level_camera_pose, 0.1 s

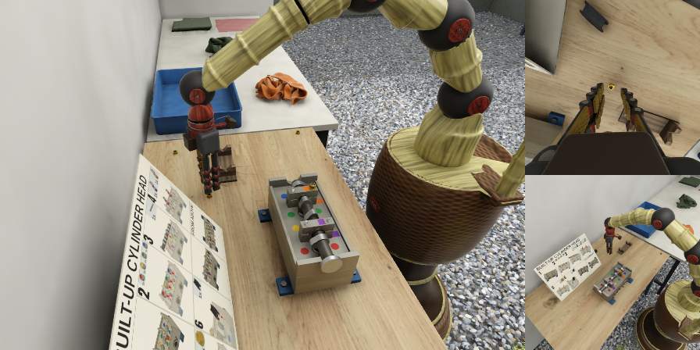R -147 602 718, -1 100 0, -57 0 82, 34. Base. Camera 659, 1 63 78, 100 -1 0
R463651429499600500443500582034 B500500500

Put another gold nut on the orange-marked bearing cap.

R463652429499600500443500582034
